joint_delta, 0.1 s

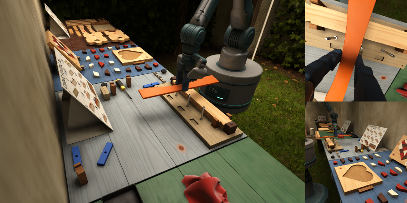R joints 6 21 122 -1 36 19, 470 -46 136, 1 -1 -100, 41 91 -1, 39. Torso joints 173. Base. Camera 1156 344 597, -62 -53 -58, -66 75 3

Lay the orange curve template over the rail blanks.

R487472540490467756491 B500500500
